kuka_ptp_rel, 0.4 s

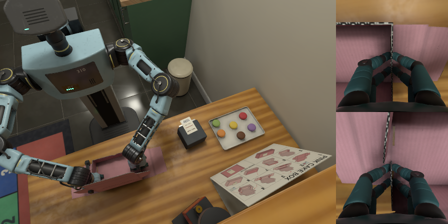R joints 87 23 -110 82 91 -68 -27, 504 -92 807, 0 0 -100, 8 100 0, 0, tips 19 -8 131, 19 6 131, -19 6 130, -19 -7 131. L joints 98 26 -125 89 100 -59 -38, 489 127 806, 0 0 -100, 11 99 0, 0, tips 18 5 130, 19 -7 130, -19 -6 130, -19 7 130. Torso joints 672. Base. Camera 731 173 1795, -43 18 -89, 37 93 2

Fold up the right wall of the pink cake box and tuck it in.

R: PTP_REL {A1 4.78, A2 3.15, A3 2.51, A4 4.94, A5 2.40, A6 -4.18, A7 0.76}
R: GRIP(21.3)
R: SET_thumb({thumb_x 0.1, thumb_y -19.0, thumb_z 0.6})
R: SET_index({index_x 0.0, index_y 23.0, index_z 1.7})
R: SET_middle({middle_x 0.0, middle_y 20.3, middle_z 2.6})
R: SET_ring({ring_x 0.0, ring_y -20.6, ring_z 2.4})
L: PTP_REL {A1 -0.08, A2 0.01, A3 -0.16, A4 0.22, A5 -0.28, A6 0.28, A7 0.30}
SET_torso({t1 2.3})
